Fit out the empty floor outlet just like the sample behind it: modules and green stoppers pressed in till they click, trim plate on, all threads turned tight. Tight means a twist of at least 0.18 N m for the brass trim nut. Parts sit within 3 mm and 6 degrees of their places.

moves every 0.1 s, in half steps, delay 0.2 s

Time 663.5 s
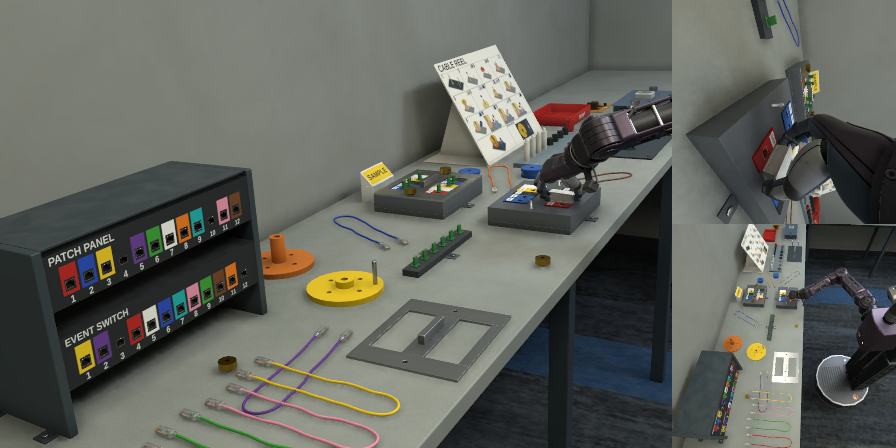C519 R605619624531579553414499552050t513508604i520570606m506570605r492535549l482534545e676565584

Ri500498500r500500502l500500501
Rl500500501
Ri500497500r500500502l500500501
R501492497497500504500l500500501
R504472498481496519500i500499500l501500501
R504452503464494539500r500500501
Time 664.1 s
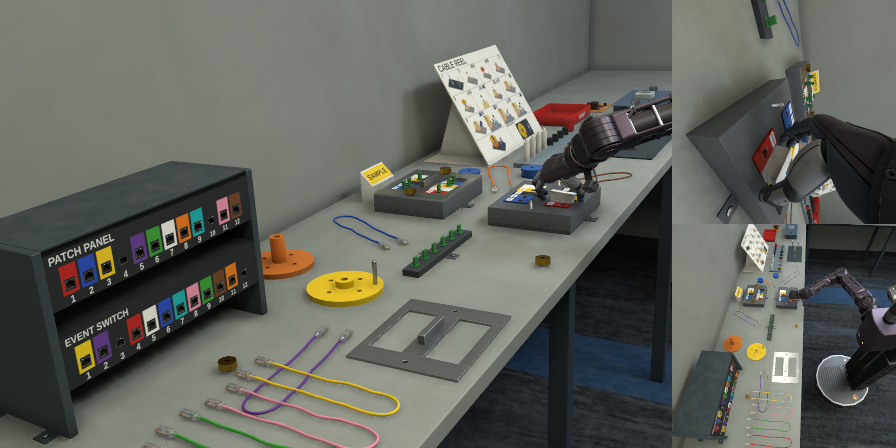C519 R605619624531579553414499552061t513503604i520576605m506576605r492534554l482533548e676565584

R490454516452492550500
R475470529447492555500r500499501l500500501
R468486533452494550500
R474496527460496541500
R487508514476498524500
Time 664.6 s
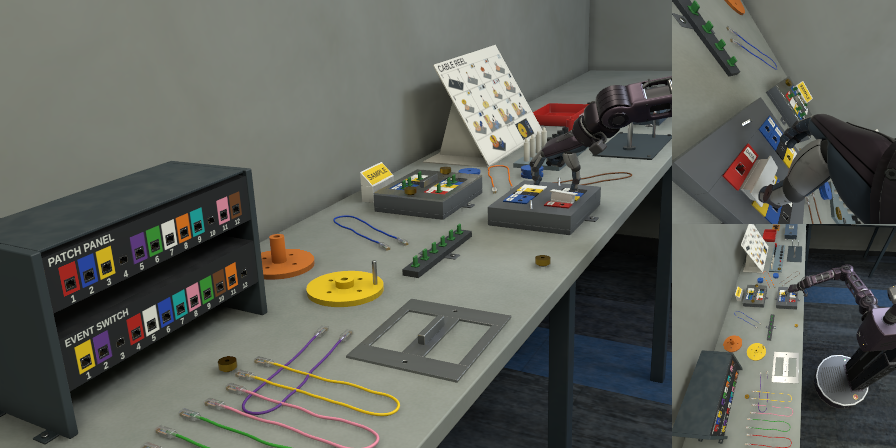C519 R601612627498597524414486550061t513503604i520575605m506576605r492534555l482533550e684561583

R495514503
R498520496
R500522496
R501526497
R500530500
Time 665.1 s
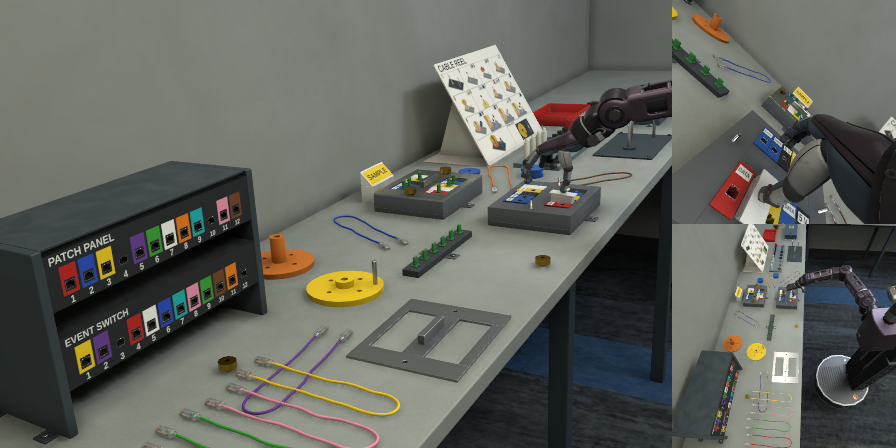C519 R598614630484598510416481551061t514502604i520575605m506576605r492534556l482533550e683562583

R500538500
R498546501t499500501
R499554503
R497560504
Rt500498501
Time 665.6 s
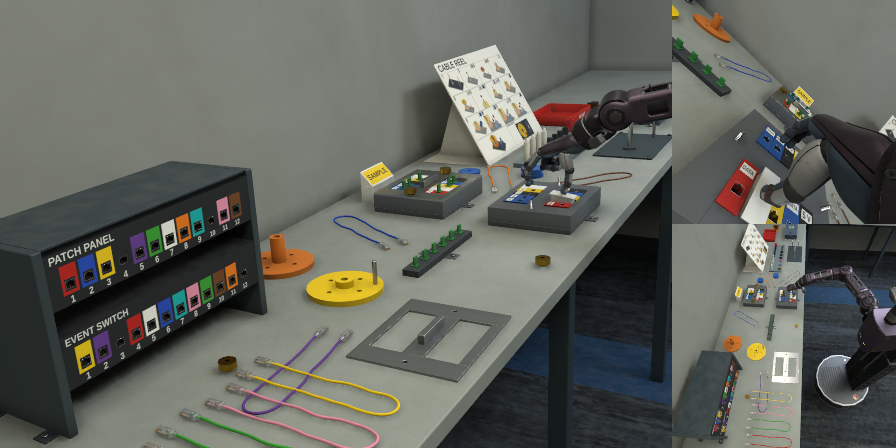C519 R599616629484598509416482551058t512505604i520575605m506576605r492534556l482533550e682562583

hold
Rt501497500
Rt501496500
Rt501495500
R500524504t502495500
R499504503502500499500
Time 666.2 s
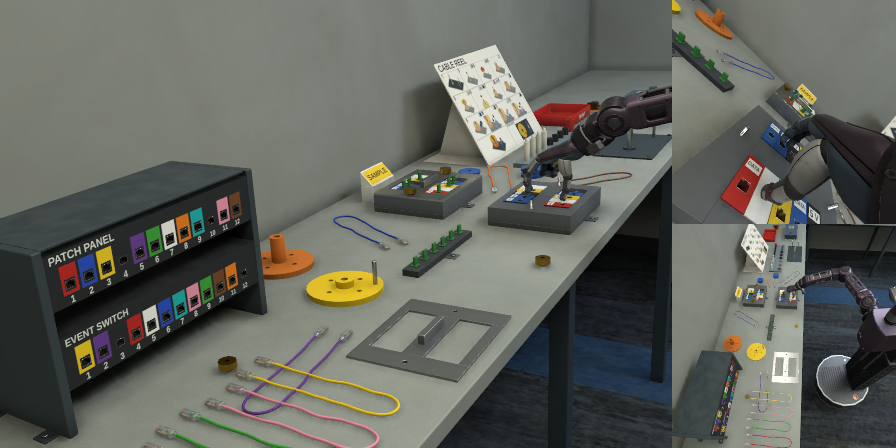C519 R598618629484598509416482551058t511505605i520575605m506576605r492533556l482533550e681563584

R497484504498500496500t502494500
R498466501497500495500
R498446496495500491500t500499500
R497436495492500484500t499502500
R496438497491500482500
